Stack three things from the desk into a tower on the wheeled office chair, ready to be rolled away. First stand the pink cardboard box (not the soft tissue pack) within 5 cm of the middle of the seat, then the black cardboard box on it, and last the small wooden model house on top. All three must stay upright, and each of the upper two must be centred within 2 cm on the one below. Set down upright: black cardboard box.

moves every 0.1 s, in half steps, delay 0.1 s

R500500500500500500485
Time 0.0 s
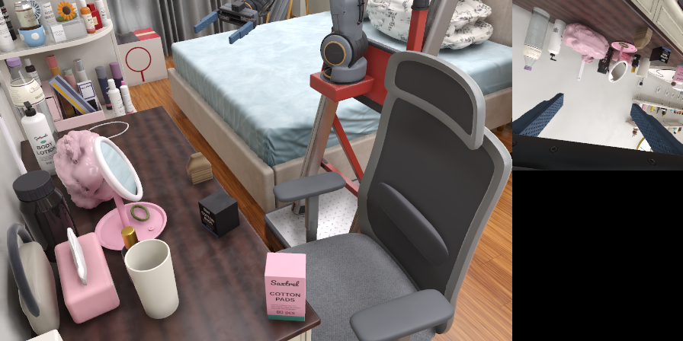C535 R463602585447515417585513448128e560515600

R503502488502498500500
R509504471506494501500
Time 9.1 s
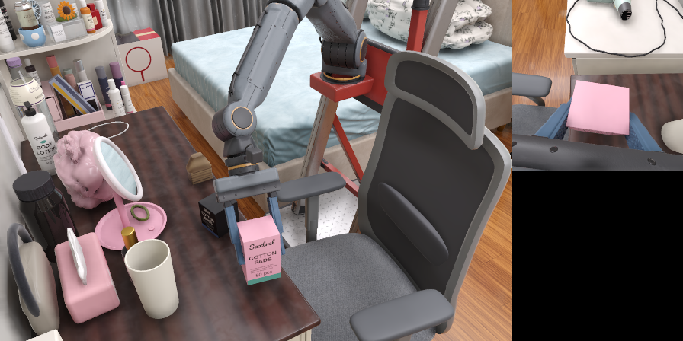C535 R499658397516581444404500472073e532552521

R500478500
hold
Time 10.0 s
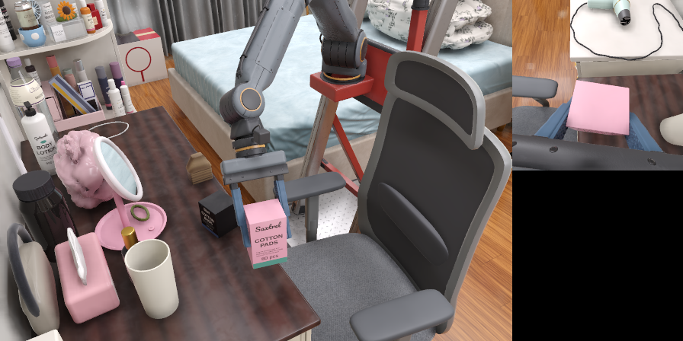C535 R506653403513581443403499477073e539541528

R571528579510520503500
R572552581511524507500
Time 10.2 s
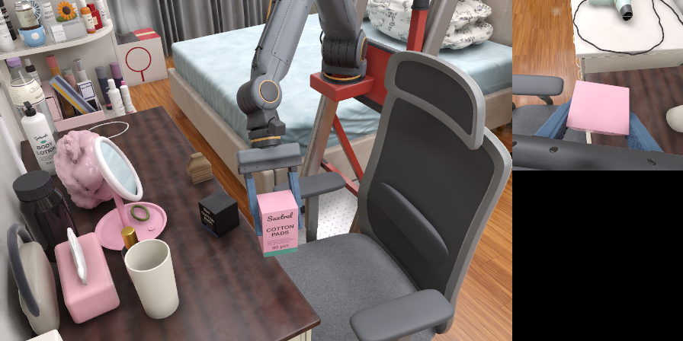C535 R513654411508583445401499483073e545536533

R569572579511524509500
R563586571507522509500
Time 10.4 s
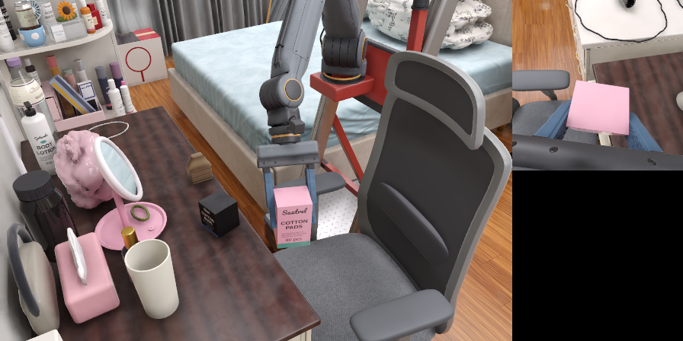C535 R520660420501585448400496492073e550533536

R556590564501522508500
R542574546500518504500
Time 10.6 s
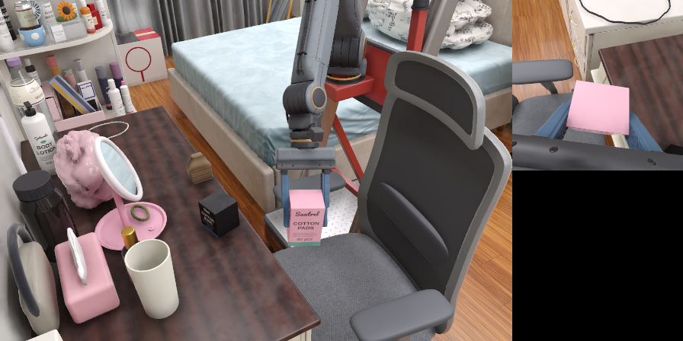C535 R527669427494586449400493500073e554533535

R527556531498516502500
R520548524498514498500
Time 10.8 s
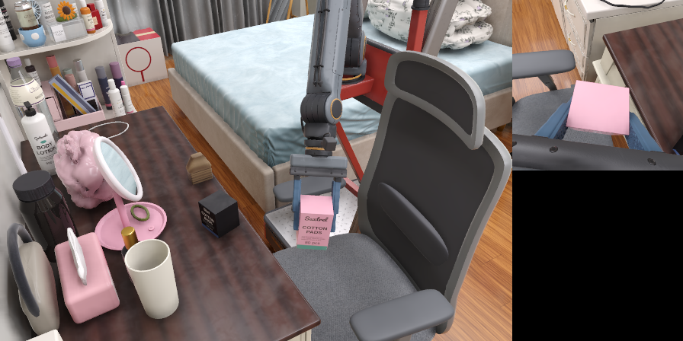C535 R531676432489585449401491507073e555534533

R522546522498514498500
R522556526496512498500
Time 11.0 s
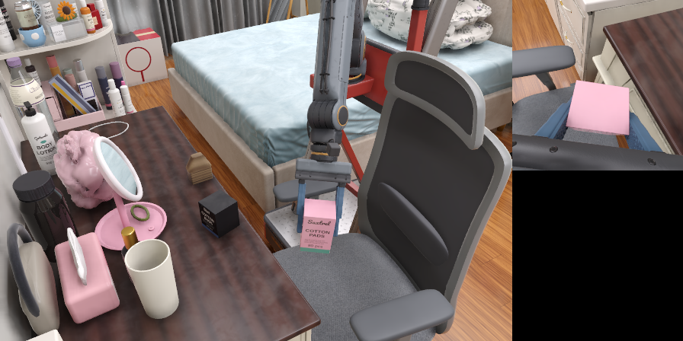C535 R532680434487585449401492511073e556534532

R531582533494508501500
R538606538492502501500
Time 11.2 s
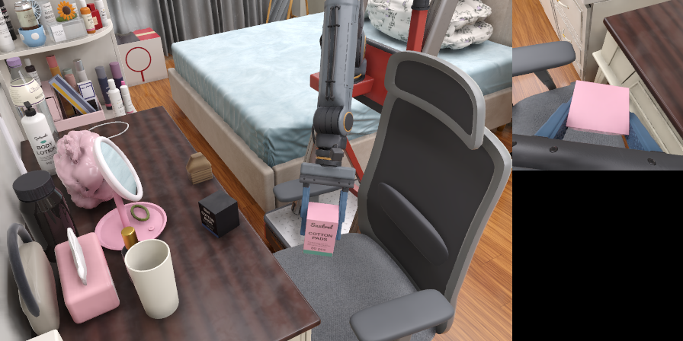C535 R535686437485585449402492516073e557536529

R542616538492496499500
R539614534493494493500
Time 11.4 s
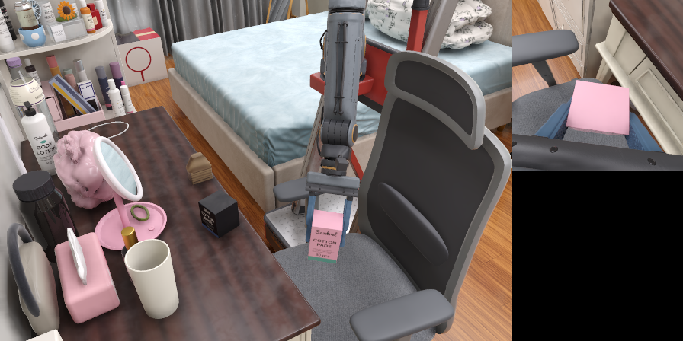C535 R539697441484583447402492518073e558541522

R535610530493496491500
R528604525495496491500
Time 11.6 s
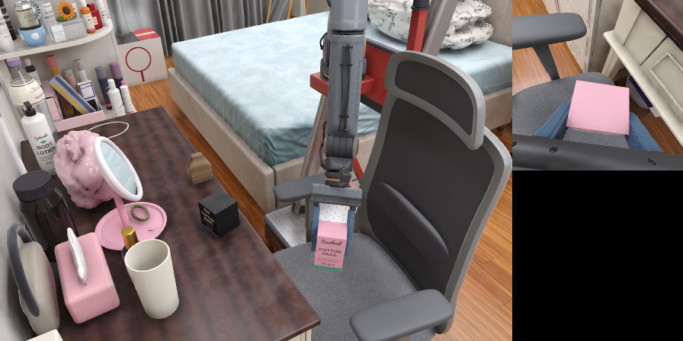C535 R544712445487582444401495516073e557554511

R520592518497498494500
R515582514498500496500
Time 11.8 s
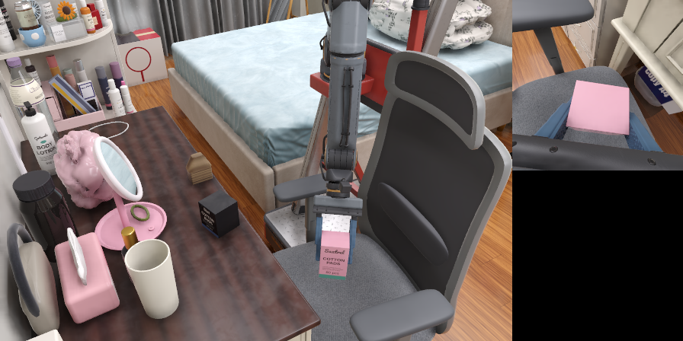C535 R546721447489581442401498515073e556558507

R509568509
R505556507
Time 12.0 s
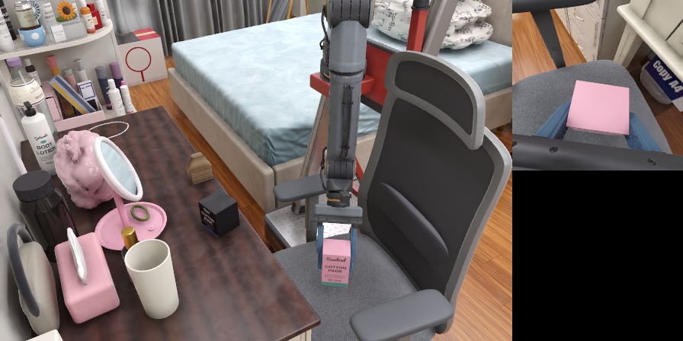C535 R548732449491581442401500515073e556570500

R502544502
R500530502
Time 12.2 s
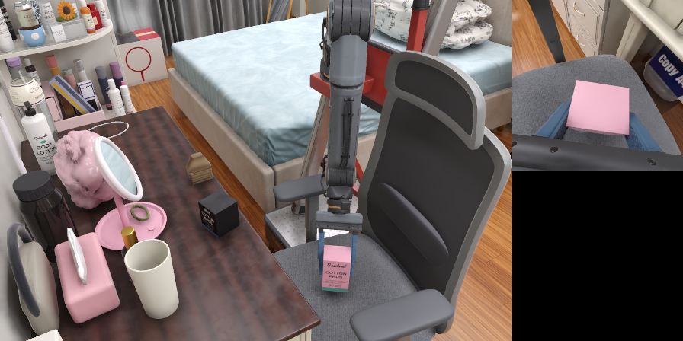C535 R548736449491581442401500515073e556572499

R498514502
hold
